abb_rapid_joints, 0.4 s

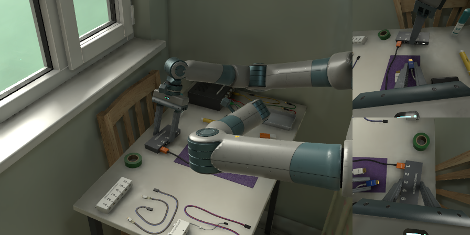R joints 59 30 -48 80 70 -91 146, 726 -184 823, 11 33 -94, 95 -31 0, 60. L joints 80 -5 -105 104 -146 97 112, 579 -155 821, 71 -1 -71, -2 -100 0, 19. Torso joints 644. Camera 359 906 1683, 23 -79 -56, -96 -27 -1
T_ROB_R: MoveAbsJ [59.4,29.9,-48.1,80.1,69.9,-91.1,145.5], vmax, fine, tool0;
T_ROB_R: g_MoveTo 59.7;
T_ROB_L: MoveAbsJ [79.7,-5.4,-104.8,103.8,-145.6,96.7,112.3], vmax, fine, tool0;
T_ROB_L: g_MoveTo 18.9;
Set_torso [644.1];

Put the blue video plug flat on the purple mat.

T_ROB_R: MoveAbsJ [59.5,29.9,-48.1,80.2,69.8,-91.2,145.7], vmax, fine, tool0;
T_ROB_R: g_MoveTo 49.7;
T_ROB_L: MoveAbsJ [80.4,-5.9,-105.5,103.9,-144.5,97.1,113.9], vmax, fine, tool0;
T_ROB_L: g_MoveTo 30.9;
Set_torso [643.0];
